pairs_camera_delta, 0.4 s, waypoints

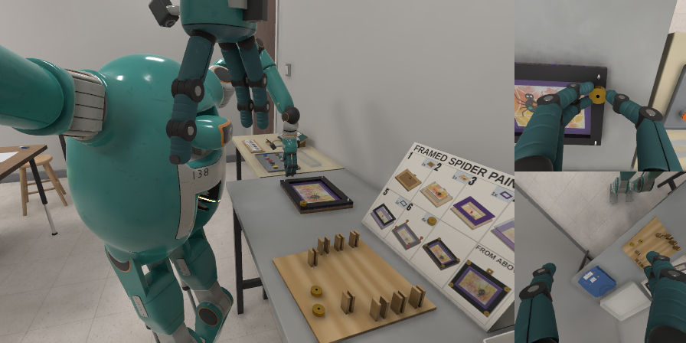R -34 -46 306, 0 93 37, 42 -34 84, 126, tips 0 -75 146, 12 74 147, -12 74 147. L 131 0 1189, 0 93 37, -21 -36 91, 16, tips 0 15 145, 12 -17 146, -12 -18 146. Base. Camera 1264, -1 -93 -37

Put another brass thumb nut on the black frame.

R: position x=+0 y=+0 z=+0 index index_x=+0 index_y=+0 index_z=+0 middle middle_x=+0 middle_y=+0 middle_z=+0 | L: position x=-2 y=+3 z=+1 rotation rx=+0.3 ry=+0.0 rz=+0.0 grip=-15 thumb thumb_x=+0 thumb_y=-16 thumb_z=-7 index index_x=+0 index_y=+12 index_z=-4 middle middle_x=+0 middle_y=+14 middle_z=-5 | base forward=+0 left=+0 turn_left=+0.0
